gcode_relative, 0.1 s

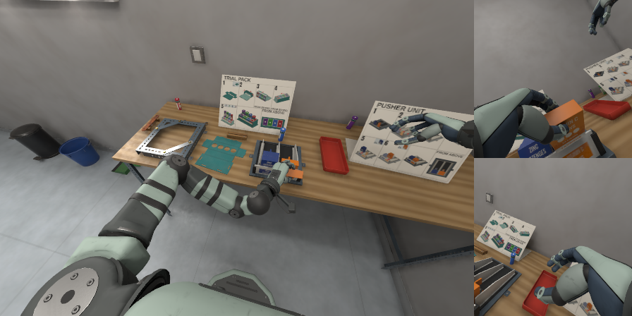R 583 -359 336, 20 54 -82, 98 -4 21, 40, tips 13 13 104, 20 65 106, 5 65 105, -8 34 56. L 517 -99 156, 57 -53 -63, -75 -2 -66, 23, tips 13 -20 104, 20 -55 105, 5 -56 105, -8 -36 47. Base. Camera 131 15 640, 64 15 -75, 23 -97 0

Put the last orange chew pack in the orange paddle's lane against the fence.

T1 G91 G1 X0.0 Y0.0 Z0.0 A0.0 B0.0 C0.0 S39.8
T2 G91 G1 X6.1 Y0.4 Z-1.0 A0.0 B0.0 C0.0 S7.9
